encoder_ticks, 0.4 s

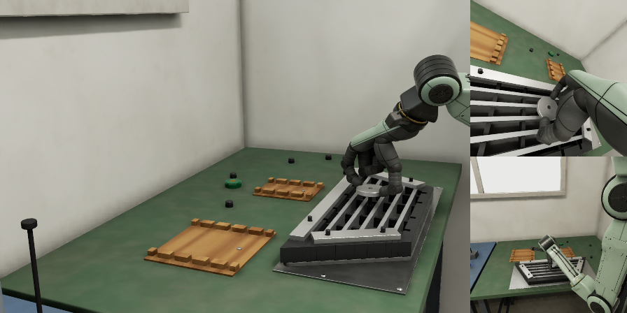R joints -32 -4 125 -36 -103 55, 461 109 67, 0 0 -100, 79 -61 0, 31, tips 21 22 132, 21 90 133, 8 54 76, -14 52 67. Torso joints 726. Base. Camera 387 1175 417, 31 -92 -25, -95 -31 -4
1684,2000,3475,1642,871,2677,31,21,22,132,21,90,133,8,54,76,-14,52,67,726,0,0,2048

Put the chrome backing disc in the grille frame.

1684,1994,3466,1644,883,2686,16,21,30,131,22,82,132,8,55,76,-14,52,67,726,0,0,2048
